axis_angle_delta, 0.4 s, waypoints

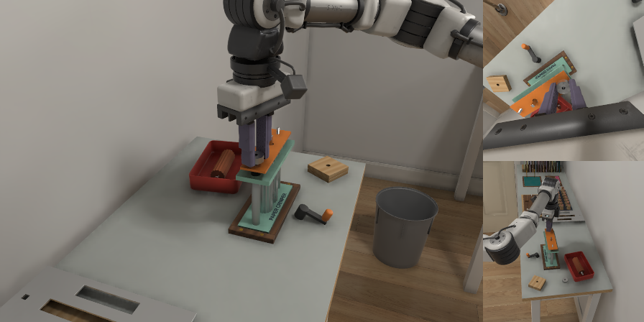R 722 238 147, 0 0 -100, 21 98 0, 23. Base. Camera 449 726 451, 46 -74 -49, -86 -51 -2

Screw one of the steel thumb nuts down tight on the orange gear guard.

position: 0.1 -0.1 -0.1; rotation: 0.00 0.00 -1.00 53.7; gripper: 0.0
base: 0.0 0.0 0.0
